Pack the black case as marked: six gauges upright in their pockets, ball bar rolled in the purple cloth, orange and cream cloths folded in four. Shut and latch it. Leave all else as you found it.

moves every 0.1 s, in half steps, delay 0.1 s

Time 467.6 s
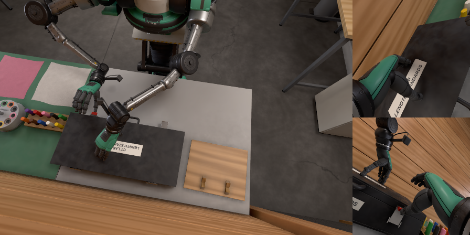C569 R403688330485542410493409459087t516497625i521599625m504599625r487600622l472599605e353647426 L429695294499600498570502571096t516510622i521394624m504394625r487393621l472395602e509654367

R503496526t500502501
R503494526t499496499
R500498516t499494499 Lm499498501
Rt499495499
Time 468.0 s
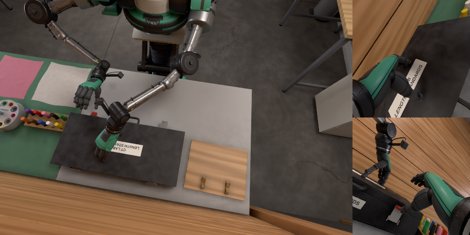C569 R404686336485541410493409459086t516498625i521599625m504599625r487600622l472599605e352647430 L429695294499600498570502571096t516510622i521394624m504395625r487393621l472395602e509654367

R498502496 Lm499497501
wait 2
Lm499497501
hold
Lm499496501
hold
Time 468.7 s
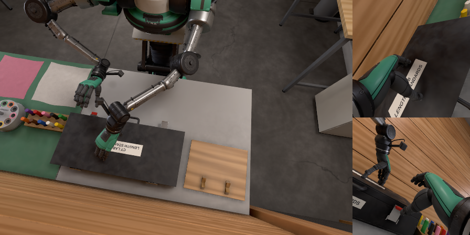C569 R404686336485541410493409460090t515494625i521599625m504599625r487600622l472599605e352647430 L429695294499600498570502571096t516510622i521394624m504393626r487393621l472395602e509654367

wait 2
L502530498
hold
Lm499500501
Lm499501501
Lm499502501
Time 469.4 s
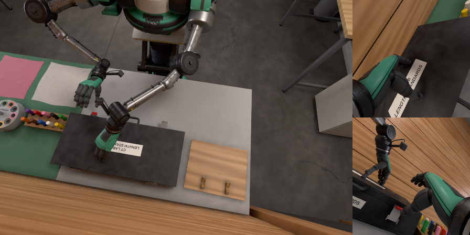C569 R404686336485541410493409460090t515494625i521599625m504599625r487600622l472599605e352647430 L429695294499600498570502571096t516511622i521394624m504390625r487393621l472395602e509654367

Lm500503501
hold
Lm500504501
Lm500505501
hold
Lm500506501
Lm500506502
Lm500507502
hold
Lm500508502
Lm500509502
hold
Lm501510503
hold
Lm501511503
hold
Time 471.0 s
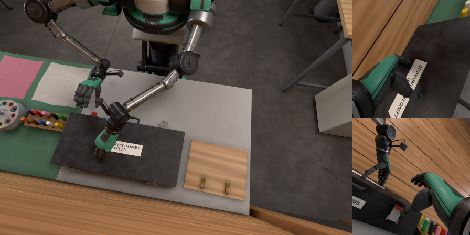C569 R404686336485541410493409460090t515494625i521599625m504599625r487600622l472599605e352647430 L429695294499600498570502571096t516512622i521394624m504391625r487393621l472395602e509654367

Lm500511502
Lm500512502
hold
hold
Lm501513503
hold
hold
Lm501514502
hold
hold
Lt502496501m500514502
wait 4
R502488496508498498500 L508516502506498496500
R504474496516498498500 L510502502m501510503e508486492
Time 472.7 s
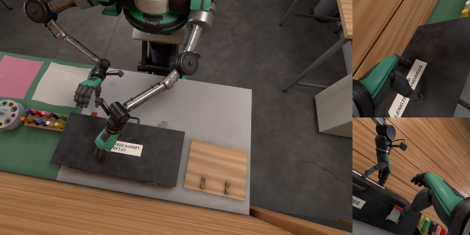C569 R404686336485541410493409459090t515494625i521599625m504599625r487600622l472599605e352646431 L429695294499600498570503571096t516512622i521394624m504395625r487393621l472395602e509654367

R504462496520496498500 L516486502506496496500t501497500e522478488
R506460498522496498500 L522470506504494500500t499501501e536478485
R508462500522496498500 L534454513498492506500t497503501m499500500
R508462500518496498500 L540448519492490508500t498503500m499491498
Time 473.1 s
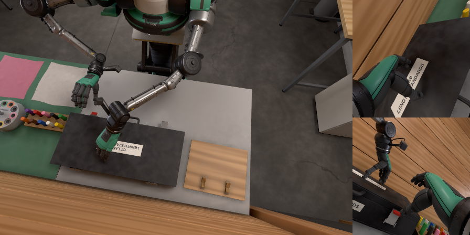C569 R405680335488554417492416446090t515494625i521599625m504599625r487600622l472599605e350641437 L432691294499600500568501573095t517510623i521394624m505405628r487393621l472395602e517652364

R504478500512498498500 L532466517494492506500m499490498
R502490500 Lt499501500m500493498
Lm500497499
hold
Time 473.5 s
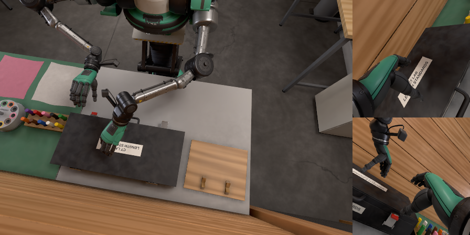C569 R406676336490560421492420440090t515494625i521599625m504599625r487600622l472599605e350639439 L437685297496600496565506576096t515512623i521394624m504395626r487393621l472395602e524653363

L500500500500500500500
hold
hold
L500500500
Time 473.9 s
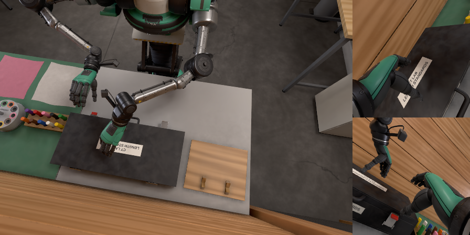C569 R406676336490560421492420441090t515494625i521599625m504599625r487600622l472599605e349639439 L437685297496600496565506576096t515512623i521394624m504394625r487393621l472395602e524653363

hold
R500500504
hold
hold
hold
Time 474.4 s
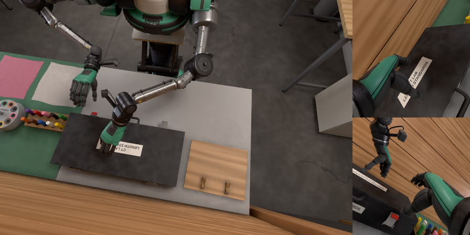C569 R406676336490560421492420441090t515494625i521599625m504599625r487600622l472599605e349639439 L437685296496600496565506576096t515512623i521394624m504394625r487393621l472395602e524653363

R510494484510494500500 L524490513492494506500
R521490468520488500500 L547480527484488510500
R529484461524486501500 L567476536480484514500
R531486461524486501500 L565474537480484516500
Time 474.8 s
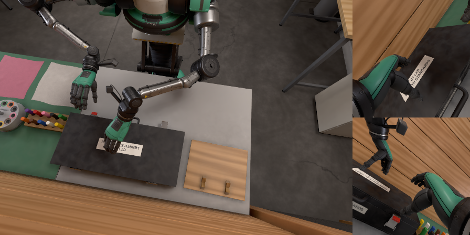C569 R410675331495568427496427432090t515494625i521599625m504599625r487600622l472599605e350638436 L444682300491599486559517579096t515512623i521394624m504394625r487393621l472395602e536658365

R529486461524486501500 L563476537480484514500
R527486461524486501500e509478460 L561478537480484514500r500501500l500501500e581520528
R527486461524486501500 L559486537480486512500
R527486461524486501500 L557496539478486512500t500498501i500502501m500502500r500502500l500501501
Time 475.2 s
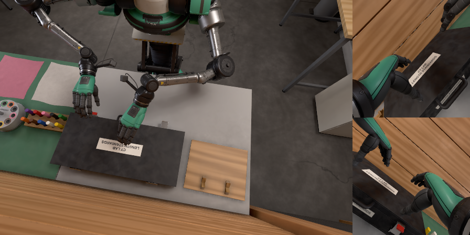C569 R416673324501579439504439421090t515494625i521599625m504599625r487600622l472599605e351634429 L456677307483594471548534581096t515512623i521394624m504394625r487394621l472397602e553663370

R529488461524486501500 L553506541478486510500t500493502i500503501
R529488459524488501500 L551512541478486510500t500498501i500502501r500502500
R529492459524488503500 L549514541476486509500t500495501i500502501m500502500l500501501
R533496457524486503500 L547516543476486509500t500501500i500501500m500502500r500502500
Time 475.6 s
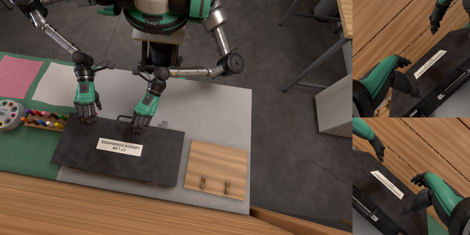C569 R422671316506588454512453412090t515494625i521599625m504599625r487600622l472599605e355629419 L466678314480587454536550579096t515508624i521398625m504396625r487396621l472397603e565669379

R541506457522486504500 L547514543476488509500t500495501m500501500l500502501
R549514453522486504500e544468431 L547514541476488507500t499500500i500498499m500502500r500502500
R553520453522486506500 L549514541476486507500t500497501m500501500l500501500e545514551
R551518451522486506500 L547516541478486510500t500490502i500501500m500504500r500502500
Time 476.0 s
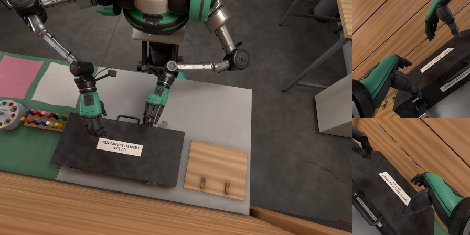C569 R431673307507595469523468408090t515494625i521599625m504599625r487600622l472599605e363623405 L476681322480576438526565572090t515505625i521402627m504398625r487398621l472401605e575673390

R551522453524486507500 L545518539478486510500t500501499i500498499m500502500
R551522451524486507500 L539522533478488508500t500496500i500497499m500502500
R551522451522486506500 L528532519478490506500t500506498i501492498l499497499
R551522453520486506500 L516544502482494504500t501500500i500493498m500501500
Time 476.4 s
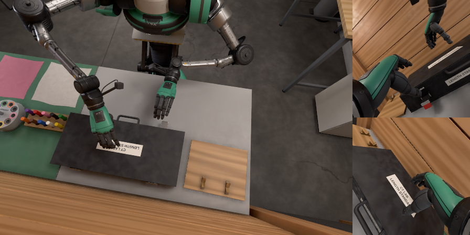C569 R441678298505599486533485407090t515494625i521599625m504599625r487600622l472599605e376621391 L484685327481564426516577562084t515501625i521404627m504401625r487399621l473403606e581676400

R539526465516490504500 L508550494482494504500t500490501i500501500m500504500
R527530477512492504500 L506550492484494504500t500503500i500497499m500499500
R514534484508496504500 L506550494484494504500m500499500e488520512
R512536488508496504500 L506548494484494504500m500498500e488516508
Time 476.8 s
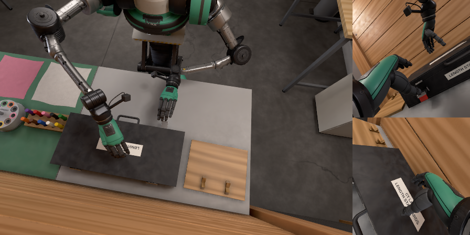C569 R447684292502600496539495408090t515494625i521599625m504599625r487600622l472599605e386625384 L486694326483555418511584554087t515503625i521402627m504401625r487399621l472400605e579680403

R512536488506496502500 L506550496482496504500t500502499
R512534490506496502500 L506548496484496504500
R508522494504498502500 L504532496490496502500
R502508498 L502512498496498500500
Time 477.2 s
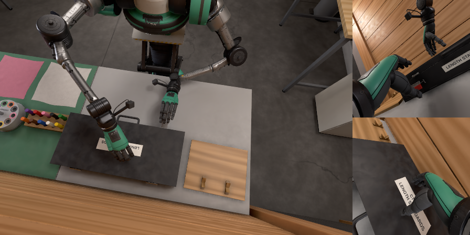C569 R449691290500600500542500409090t515494625i521599625m504599625r487600622l472599605e391628381 L487703325484545412508589545089t515505625i521401626m504401625r487399621l472400605e576684405

hold
hold
hold
R500506500
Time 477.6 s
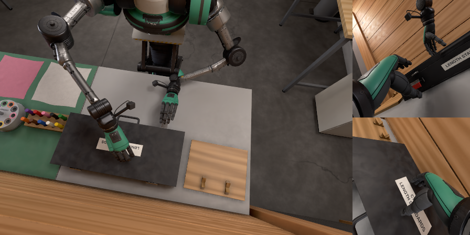C569 R449691291500600500542500409090t515494625i521599625m504599625r487600622l472599605e391628381 L487703325485545412508589545090t515505624i521401626m504401625r487399621l472400605e576684405

R500514500
R500520500 L500498500
R500518500
R500516500
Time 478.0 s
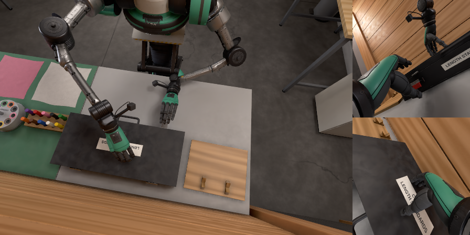C569 R449693290500600500542499409090t515494625i521599625m504599625r487600622l472599605e392630381 L487703325485545412508589545090t515505624i521401626m504401625r487399621l472400605e576684405

R500520502
R498520502m500501501
R498522502
R498526502
Rm500502502
R498528502t500501500
